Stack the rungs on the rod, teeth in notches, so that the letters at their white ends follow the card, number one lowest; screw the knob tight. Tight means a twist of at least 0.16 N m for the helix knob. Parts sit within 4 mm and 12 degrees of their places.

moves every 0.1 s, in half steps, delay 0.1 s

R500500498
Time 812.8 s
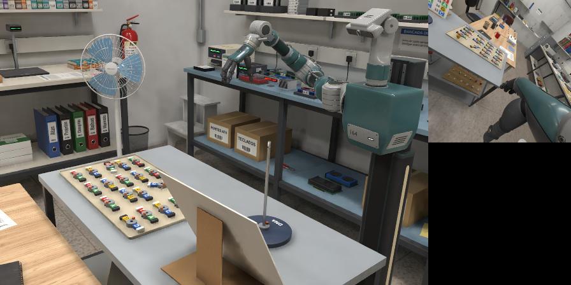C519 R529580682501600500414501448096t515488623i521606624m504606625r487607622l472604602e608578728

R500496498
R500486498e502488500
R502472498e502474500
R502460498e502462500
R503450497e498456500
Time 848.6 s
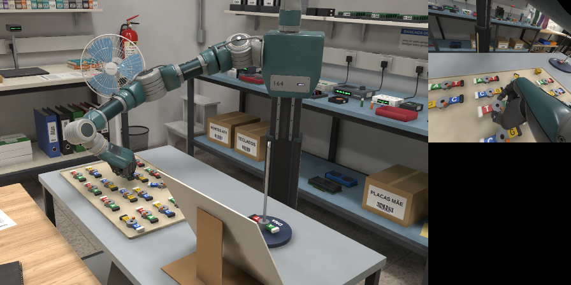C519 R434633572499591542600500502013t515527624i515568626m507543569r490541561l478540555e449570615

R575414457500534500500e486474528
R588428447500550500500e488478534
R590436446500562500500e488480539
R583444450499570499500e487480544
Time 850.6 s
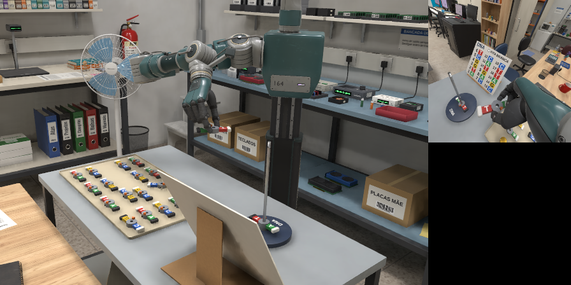C519 R509580526536590477445501416013t516527625i515567626m507543569r490541561l478540555e447562612

R612454440500558500500e598506300
R615468438500542500500e601470331
R612482440501528501500e592436368
R590494451e563432416
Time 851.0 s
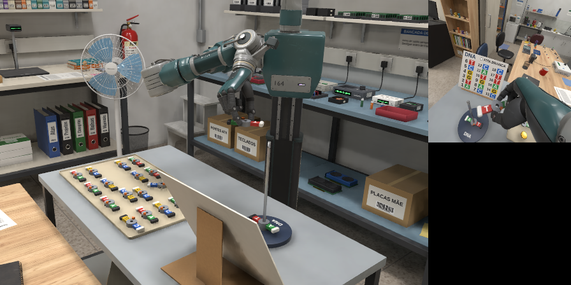C519 R531574513527590467422500437013t516527624i515567626m506543569r490541561l478540555e466557577

R561498465e546454450
R533500482500500500500e524482476
hold
hold
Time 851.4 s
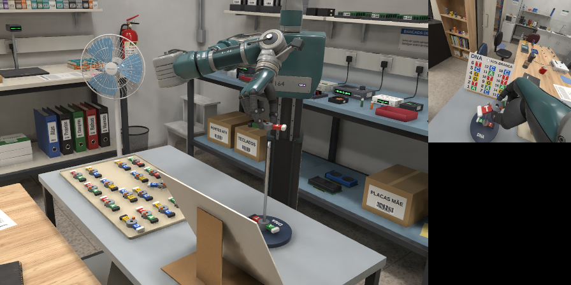C519 R539573508526591467421500439013t516527624i515567626m506543569r490541561l478540555e472551570

hold
hold
Rt500507499i500493498
Rt501511498i501489497m500501498r500501499l500500499
Rt501514496i502487496m500500497r500501498l500501498
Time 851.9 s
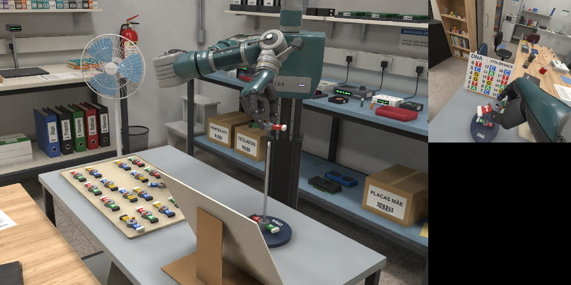C519 R539573508526591467421500438013t516527625i515567626m507543569r490541561l478540555e472551570

Ri502487496m500500497r500500497
Rt501514496i502486496m500500497r499501497l501501498
Rl500501498
hold
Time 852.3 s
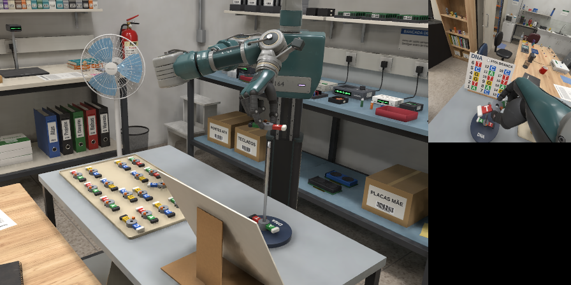C519 R539573508526591467421500438012t516528624i515566625m507544564r490542557l478542552e472551570

R503502497m500501499r500501499l500500498
R504506490
R506510480
R507514473
R507516473
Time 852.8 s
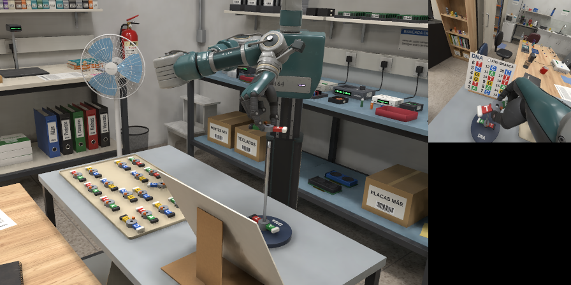C519 R539575505526591467421500438013t516528624i515566625m507545563r490543556l478541551e474552569

R506518480
R504516490
R503512497
R503508500
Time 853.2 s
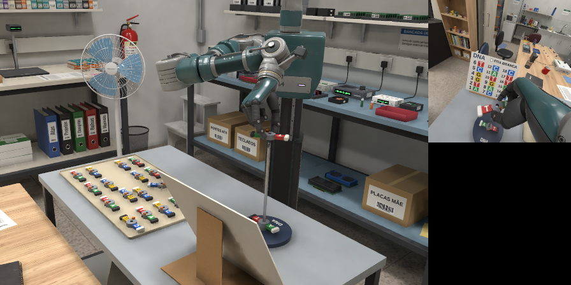C519 R540579501526591467421500438013t516528624i515566625m507545563r490543556l478541551e475554569

R503506503
R503506503
R503506503
hold
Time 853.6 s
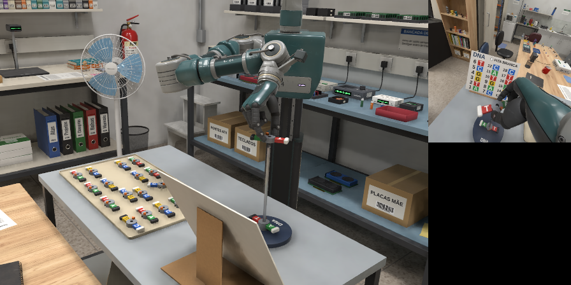C519 R540580501526591467421500438013t516528624i515566625m507545563r490543556l478541551e475555569

hold
hold
R504522501
R503542500
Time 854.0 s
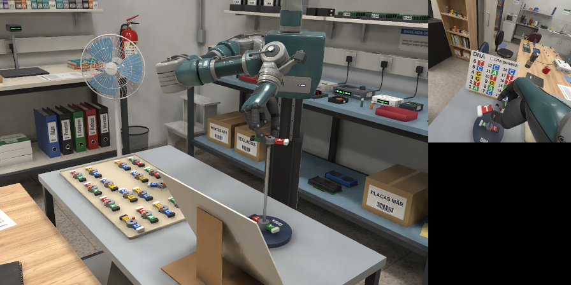C519 R540580501526591467421500438013t516528624i515566625m507545563r490543556l478541551e475556569

R501538501
R501516501
hold
Rt500514496m500500499r500500499
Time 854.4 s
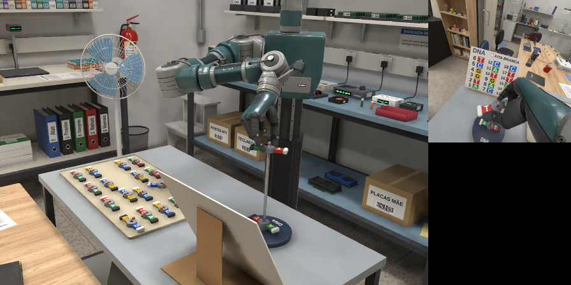C519 R540586501526591467421500438013t516528624i515566625m507545563r490543556l478541551e474559570

hold
R503506503e499496501
R503520503
R501546501
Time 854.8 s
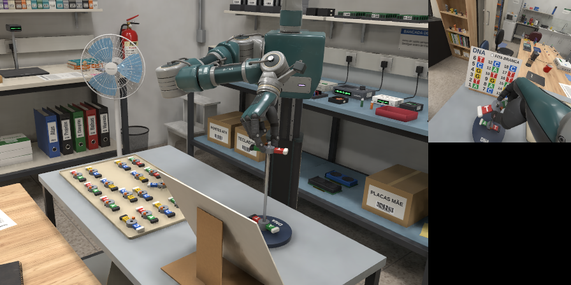C519 R540587501526591467421500438013t515528624i515566625m507545562r490543556l478541550e474558570

R501574501
R501596501e497542514
R501604501
R501606501499498501500
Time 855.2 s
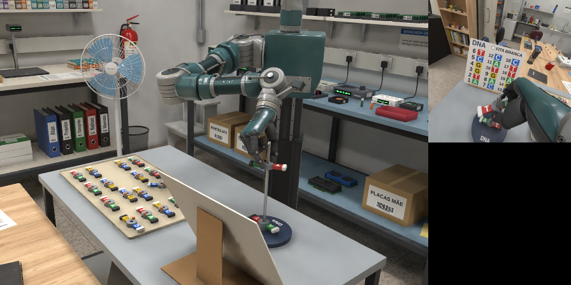C519 R540603501527591467421501438013t515528624i515566625m507545562r490543556l478541550e474567572

R501608501
R501604501e507546516
R501598501e507540513
R501578501500498500500e507532510
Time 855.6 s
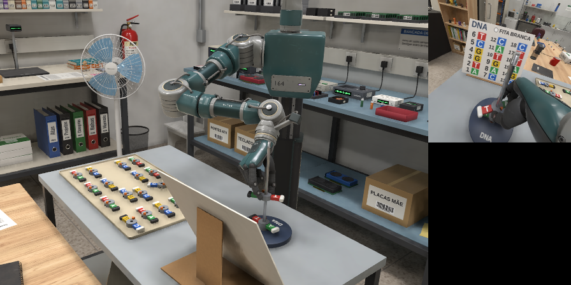C519 R540624501527591467422500437013t515528624i515566625m507545562r490543556l478541550e476576575

R501554501e506524509
R501528501
R501516501
R501512501
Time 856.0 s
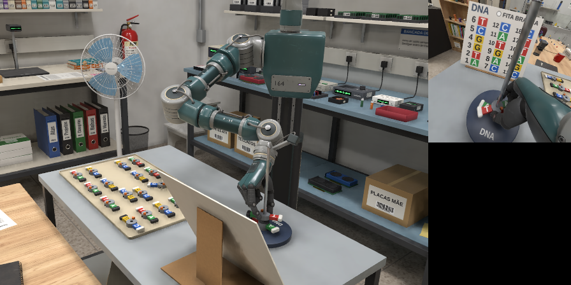C519 R540634501527591467423500437013t515528624i515566625m507545562r490543556l478541550e477580576

R501510501
Rt501507499i501493499
Rt500501500i500499500
Rt500499500i500501500
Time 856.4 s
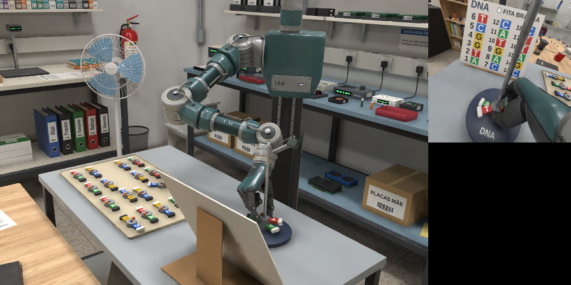C519 R540636501527591467422500437014t515527625i515566626m507545562r490543556l478541550e477580577

Rt500499500i500502500
Rt500498500i500502500
Rt500498500i500503500
Rt500494500i500505500m500499504r500498504l501498502
Rm500499506r500499504l501498505
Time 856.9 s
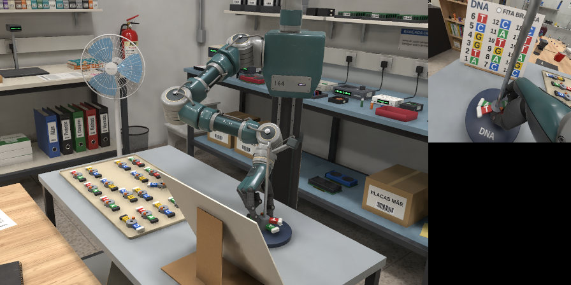C519 R540636501527591467422500437020t515523625i515571626m507544563r490542557l478541551e477580577

Rt500497500i500503500m500500507r500498507l500499504
Rm500500506l500500506
Rm500500505r500501503
Rm500500504r500500502
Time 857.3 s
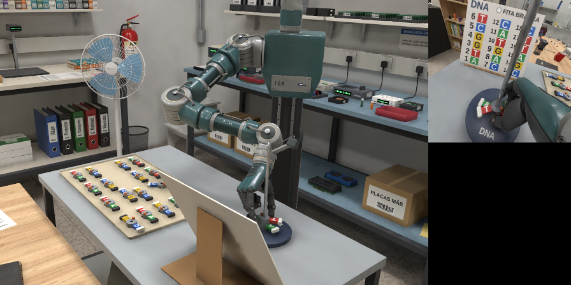C519 R540636501527591467422500437024t515520625i515574626m507544572r490541563l478539558e477580577

Rr500500502
Rl501500501
Rr500499501
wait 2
R497486506
R490470515
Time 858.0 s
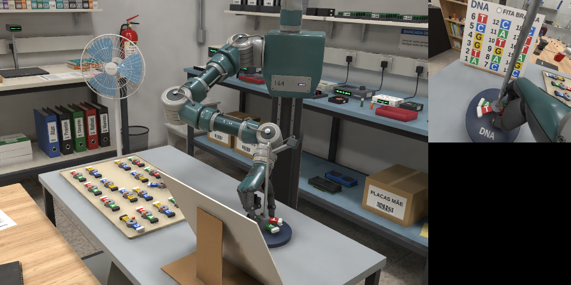C519 R540635502527591468422501437024t515520625i515574626m507544574r490540566l479539559e476580577

R470454538
R448452565e434468547
R426462584500496500500e414462575
R410478591500490500500e407460602
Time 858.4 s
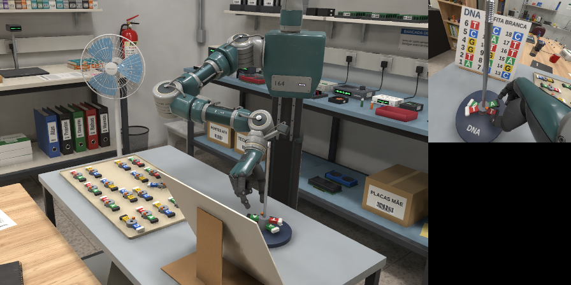C519 R530626512527590467423500436024t515520625i515574626m507544574r490540566l479539559e465575586

R400490592501478501500e401452633
R396496591501464501500e408438657
R400500587501448501500e420424673
R406502581501438501500e443418671
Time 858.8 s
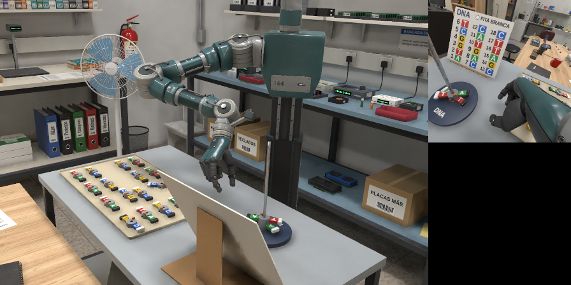C519 R510625531533591475439500421024t515520625i515574626m507544574r490540566l479539559e447563615

R420500567500440500500
R434498556500444500500
R447500546501450499500
R453498538500458500500
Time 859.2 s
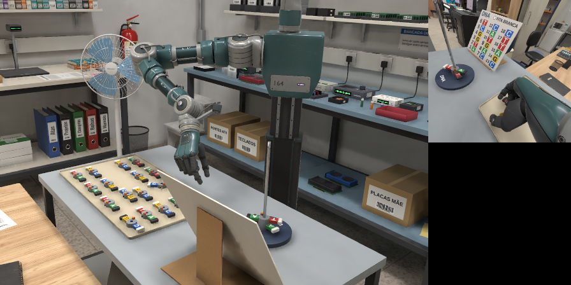C519 R496626543541591490474501403024t515520625i515574626m507544574r490540566l479539559e443552638

R460498534500464500500
R466500531500468500500
R466500531500468500500
R464500532500464500500
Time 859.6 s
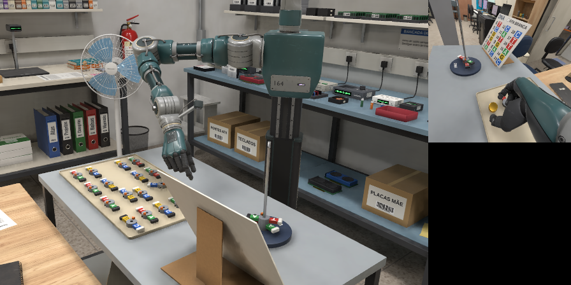C519 R488626550542591499496500400024t515520625i515574626m507544574r490540566l479539559e444548646

R463498536500462500500
R463498536500460500500
R457498542500456500500
R446498550500444500500
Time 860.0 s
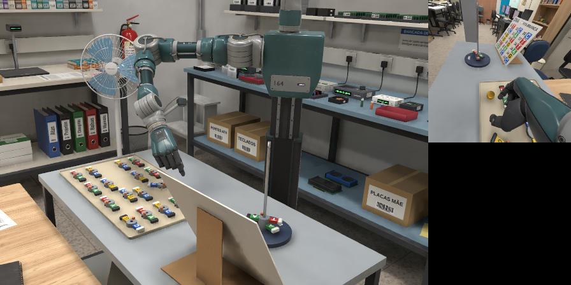C519 R479626557541591510523500403024t515520625i515574626m507544574r490540566l479539559e444547649

R434498562500436500500
R429496564500430500500
R429498567500430500500
R429500567501428499500
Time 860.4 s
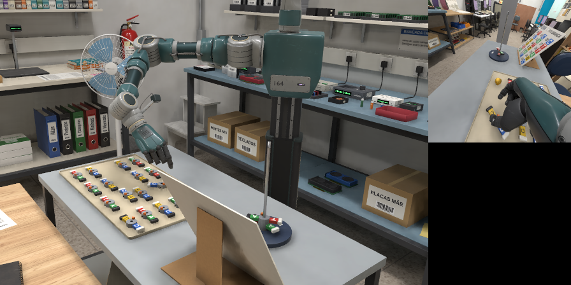C519 R464625570533591526563500422024t515520625i515574626m507544574r490540566l479539559e444548647

R427500569503428500500
R427500569501428501500e493504459
R427500571503430503500
R421498577503430503500
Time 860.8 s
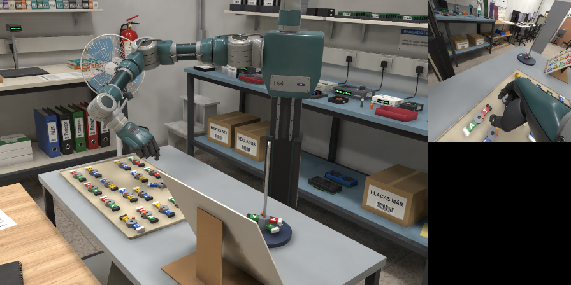C519 R449625584517591538592499460024t515520625i515574626m507544574r490540566l479539559e443549641

R414500584503434503500
R409500590501444501500
R413508585503458503500
R430526569503474503500
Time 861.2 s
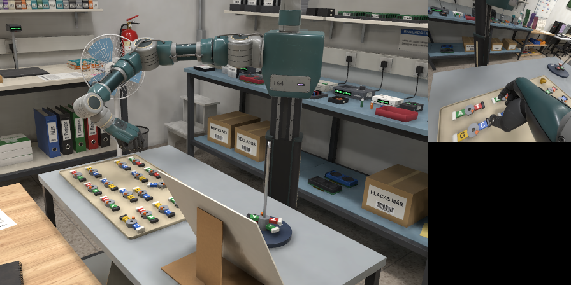C519 R430626600502591541600499497024t515520625i515574626m507544574r490540566l479539559e443549640

R453542546503484503500
R476546524
R490538510
R500520503
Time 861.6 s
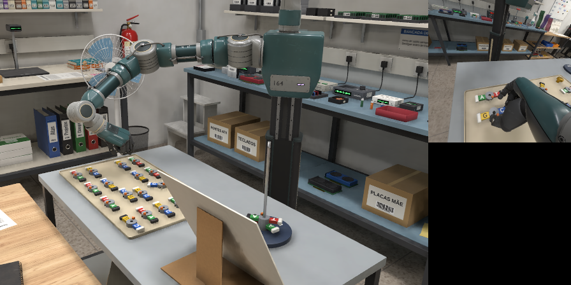C519 R423634606499591542600499504024t515520625i515574626m507544574r490540566l479539559e443552637

hold
hold
hold
R503508503t500502500i500498500
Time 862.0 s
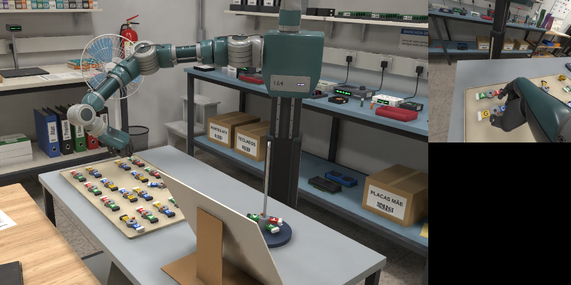C519 R423635606498591542600500504024t515520625i515574626m507544574r490540566l479539559e443552636

R503520503t500505499i500495499m500500499
R503534503t500502500i500498500m499500500
R504538501
R504530501m500500501
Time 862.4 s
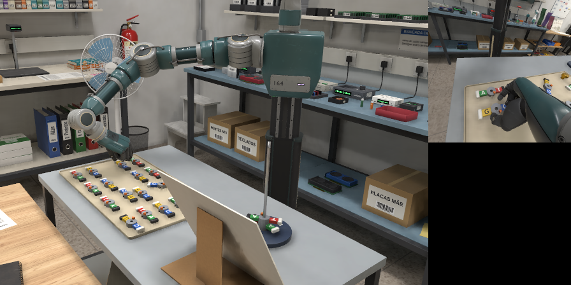C519 R423641607498591542600500504020t515522624i515571625m506544574r490540566l479539559e443555633

R504516501t500502500i500497500
Rt500505500i500495500
R501500501t500506500i500495500
R501498501t500505500i500495500
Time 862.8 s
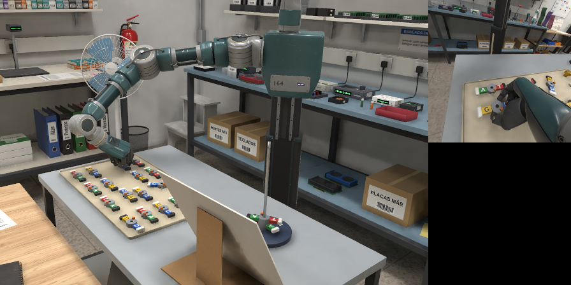C519 R423643607498591542600500504015t515526625i515568626m506544574r490540566l479540559e443556632

Rt500502499i500497499
Rt500503499i500495499m500500498r500501498l500500498
R503496503t500504499m500500497r500500497
R503486503t500506499i500495499m500500497r500500497l500500497
R504472501m500500497r500500497
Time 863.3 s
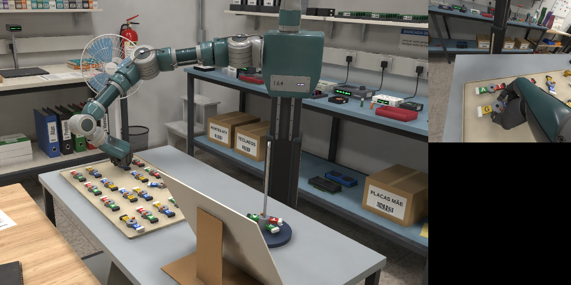C519 R423643607498591542600500504014t515527624i515567626m507544572r490540563l479540557e443555633

R513442493i501495499m500500497r500501498l500500498
R524418482500504500500
R550410459500512500500
R573420437501520499500
